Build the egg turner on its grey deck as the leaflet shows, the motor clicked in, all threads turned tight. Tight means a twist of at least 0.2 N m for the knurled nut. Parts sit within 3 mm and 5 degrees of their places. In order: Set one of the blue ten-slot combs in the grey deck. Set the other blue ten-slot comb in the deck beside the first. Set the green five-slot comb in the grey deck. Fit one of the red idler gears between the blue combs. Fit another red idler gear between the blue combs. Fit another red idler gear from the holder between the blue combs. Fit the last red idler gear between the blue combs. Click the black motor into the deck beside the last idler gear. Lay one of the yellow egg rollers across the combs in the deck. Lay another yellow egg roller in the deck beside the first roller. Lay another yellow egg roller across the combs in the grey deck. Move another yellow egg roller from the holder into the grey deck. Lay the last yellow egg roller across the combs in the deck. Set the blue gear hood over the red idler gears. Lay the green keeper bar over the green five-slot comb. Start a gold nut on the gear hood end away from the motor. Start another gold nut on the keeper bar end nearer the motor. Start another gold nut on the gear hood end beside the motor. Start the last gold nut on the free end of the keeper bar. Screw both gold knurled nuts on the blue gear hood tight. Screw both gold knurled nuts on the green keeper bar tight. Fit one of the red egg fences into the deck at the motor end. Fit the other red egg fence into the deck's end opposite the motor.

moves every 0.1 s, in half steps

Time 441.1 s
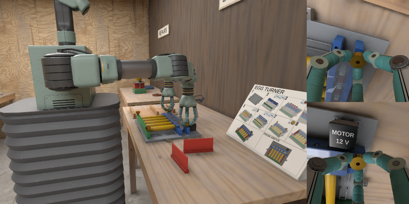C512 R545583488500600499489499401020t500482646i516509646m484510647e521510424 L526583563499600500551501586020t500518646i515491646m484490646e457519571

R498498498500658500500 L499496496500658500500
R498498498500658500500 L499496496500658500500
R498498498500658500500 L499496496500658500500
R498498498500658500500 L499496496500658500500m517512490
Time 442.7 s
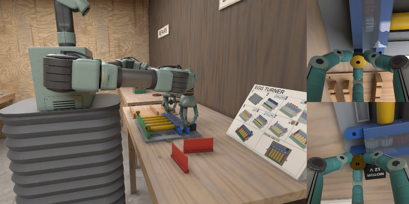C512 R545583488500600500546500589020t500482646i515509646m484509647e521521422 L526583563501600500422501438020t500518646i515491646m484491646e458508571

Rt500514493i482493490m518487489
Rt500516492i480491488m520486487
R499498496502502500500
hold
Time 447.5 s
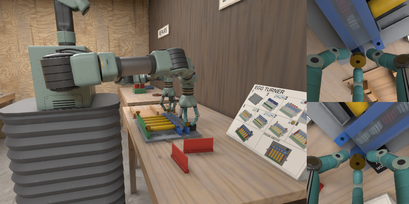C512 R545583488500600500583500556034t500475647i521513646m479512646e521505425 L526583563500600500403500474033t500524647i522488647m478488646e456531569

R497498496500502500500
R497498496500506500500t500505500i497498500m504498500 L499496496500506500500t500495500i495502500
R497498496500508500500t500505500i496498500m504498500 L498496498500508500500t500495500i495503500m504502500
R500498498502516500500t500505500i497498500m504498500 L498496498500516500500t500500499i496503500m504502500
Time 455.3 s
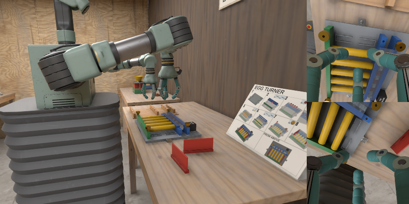C512 R520546482501600500524499403035t500475647i522513646m478513646e521482412 L497560556500600500560500580035t500526647i522487646m478487646e431508581

R412490475500352502500 L423498477498354500500
R414492475500352502500 L423500477498354500500
R414498475500352500500 L425506479498354500500
R418508476500354500500 L429516480500354500500
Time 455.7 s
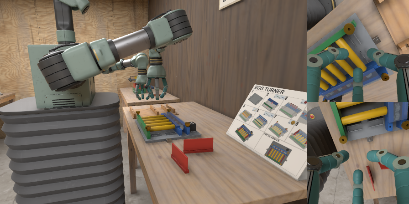C512 R504545478501600500592499461035t500475647i522513646m478513646e520477410 L483560552501600499473501596035t500526647i522487646m478487646e421510583

R429530478500354500500e501508506 L440532482500354502500
R444552484500354502500 L453548486500358502500
R461572487498352502500 L470562489500376500500
R474582492498352502500 L482566493500402500500
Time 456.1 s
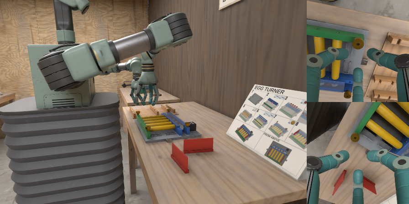C512 R496554476500600500591500541035t500475647i522513646m478513646e521479411 L476568551500600500414500552035t500526647i522487646m478487646e414513583

R484586493500352500500 L491550496500438500500
R489586496500358500500
R493586495500380500500
R495580497500410500500 L497500496
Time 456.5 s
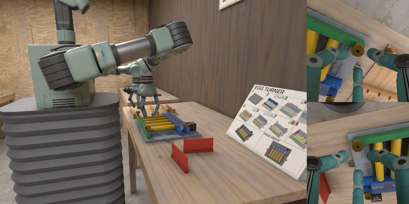C512 R494568475500600500538500592035t500475647i522513646m478513646e522485415 L475573550500600500406500534035t500526647i522487646m478487646e413515583

R497558496500446500500
hold
R498510498502490500500
hold
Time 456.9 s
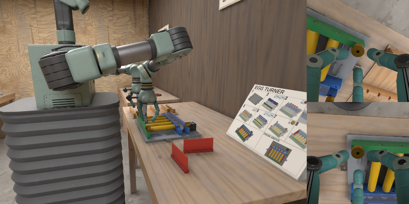C512 R494573475500600500522500598035t500475647i522513646m478513646e522489416 L475574550500600500406500534035t500526647i522487646m478487646e413515583

hold
hold
R500512498 L500512498
R500526498 L500526500500500498500
R500538498 L500538498
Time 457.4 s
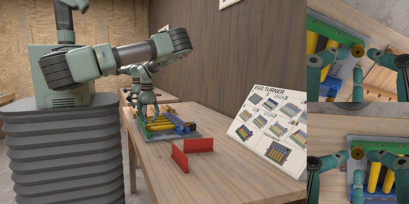C512 R494575475500600500522500598035t500475647i522513646m478513646e522490416 L475575550500600500406500534035t500526647i522487646m478487646e413515583

R500540498 L500540498
R498534498 L500534498
R497528496 L500526498
L500516498
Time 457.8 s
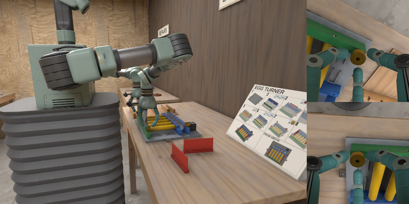C512 R494581475500600500522500598035t500475647i522513646m478513646e523495417 L475581550501600500406501534035t500526647i522487646m478487646e413517583

L497506496
hold
hold
hold
R500498498500502500500t500504500i498498500m503498500 Lt500496500i497502500m503502500
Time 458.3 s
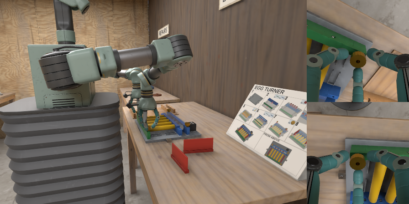C512 R494582475500600500522500598035t500475647i522513646m478513646e523495417 L475582550501600500406501534035t500526647i522487646m478487646e413517583

R500498498500504500500t500505500i497498500m504497500 L500498498500502500500t500495500
R500498498500506500500t500505500 L500498498500504500500t500495500i497502500m504502500
R498500498500508500500t500505500i497498500m504497500 L500498498500508500500t500495500i497502500m504502500
R498500498500516500500t500501500i497498501m504497500 L498498498500516500500t500495500i497502500m504502500
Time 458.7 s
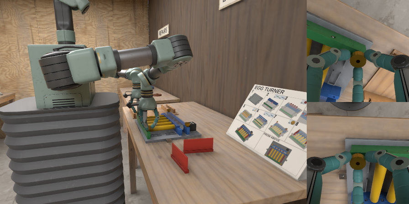C512 R494582475500600500525500597026t500480647i519511646m482510646e523495417 L475582550501600500407501536027t500521647i519489646m481489646e413517583

R500500498500528500500i497498500m504498500 L500498498500530500500t500500499i497502501
R500498498500568500500i496498500m499500500e505522493 L500498498500566500500t500501499i496502500m504502500e506492499
R499498496500608500500i495497500m499500500 L500500498500606500500t500495498i497502498m503502498
R497500496500638500500t500508497i493496497m508495496 L498500498500636500500t500488496i490506494m509505495
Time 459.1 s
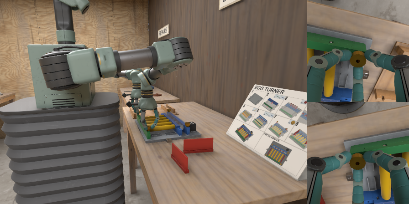C512 R494582475500600500553500585024t500479647i517509647m482510647e523498417 L475582550500600499422501562023t500521647i517489647m484491647e413516583

R497500496500652498500t500513495i487494493m515491493 L498500498500650500500t500485494i487509492m513507492
R499500496500656498500t500513494i485494491m517490491e506546491 L500498498500654500500t500486494i487510492m514507492
R500498498500658500500t500513494i483493491m518488490 L499498496500656500500t500486494i485512491m516509491
R500498498500658500500t500515493i481492490m519487489 L499496496500656500500t500484493i483513489m517510490
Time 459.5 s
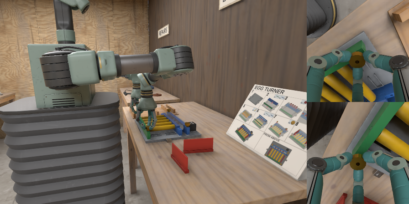C512 R494582475500600500599500517021t500482646i517508646m484510647e524505415 L475583550499600499494501600021t500518646i516489646m485491646e413515583

R500498498500658500500t500516492i479491488m520486487 L499498496500656498500i482514488m518511489
R500498498500658498500 L498498498500656498500t500484492
R500498498500658498500m521487487e501556492 L498498498500656498500
R500498498500658498500 L498496498500656500500
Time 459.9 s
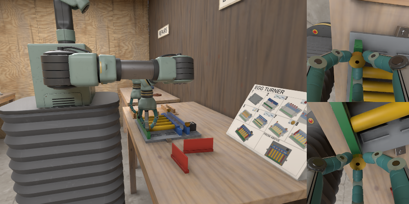C512 R494582475500600499576500435021t500482646i516509646m484509647e525512414 L475583550500600499572501569020t500518646i516489646m485491645e414515583

R498498498502658500500 L498498498500656500500e506492501
R498498498502658500500 L498496498500656500500i483514489
R498498498500658500500 L498498498500656500500
R498498498500658500500 L500496500500656500500
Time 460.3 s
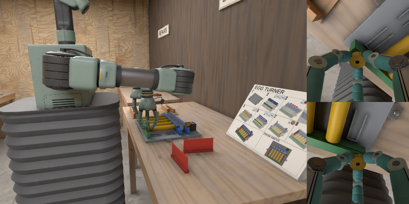C512 R494583475500600500498500400020t500482646i516509646m484509647e524522412 L475583550499600500599501490020t500518646i516489646m485491645e414514583

R498498498500658500500 L500498500500656500500
R498498498500658498500e487558498 L500498500500656498500
R498498498500658498500 L500496500500656498500
R498498498500658500500 L500496500500656498500i484515489
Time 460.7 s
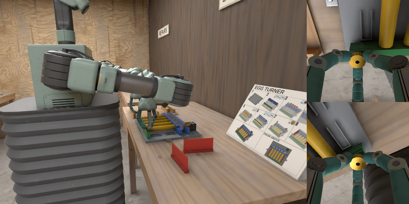C512 R494583475500600500421500438021t500482646i516509646m484509647e523531412 L475583550499600500557500418020t500518646i516489646m484491646e414513583

R498498498500658500500 L500498500502654500500
R498498498500656500500 L500498500502652500500
R498498498500654500500e489530504 L502496500502652500500
R498498498500652500500e494514503 L502496500500650500500
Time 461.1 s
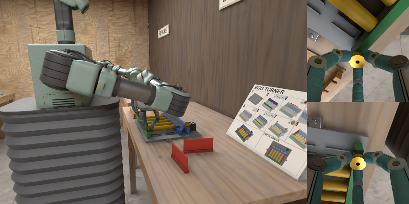C512 R494583475500600500402500521020t500482646i516509646m484509646e520539412 L475583550500600501475501403020t500518646i516490646m485491645e414512583

R498498498500650500500e498506500 L502496500500650498500
R500498498500650500500e498502502 L502498498500648498500
R500498498500648500500e496506503 L502498498500648498500
R500498498500618500500 L502496498500616500500
